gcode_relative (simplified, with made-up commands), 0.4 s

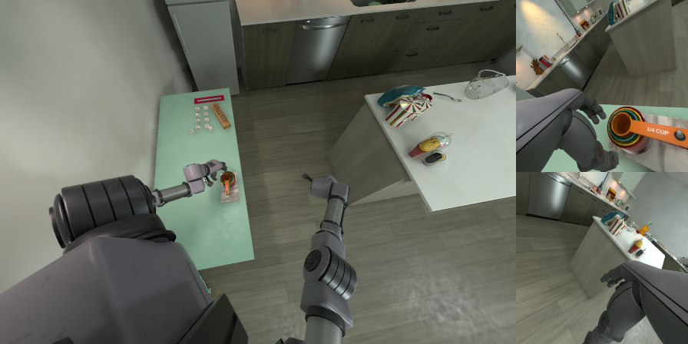R 617 89 207, 0 0 -100, 100 0 0, 96, tips 15 -12 123, 26 105 124, 5 106 125, -16 106 122, -40 102 103. L 245 489 123, 0 0 -100, -95 -30 1, 57, tips 15 -11 125, 24 -82 125, 5 -83 126, -11 -40 66, -27 -38 59. Base. Camera 195 48 1030, 24 33 -92, 81 -59 0

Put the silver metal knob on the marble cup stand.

T2 G91 G1 X-22.9 Y20.5 Z-9.3 A0.1 B-0.1 C17.1 S57.2
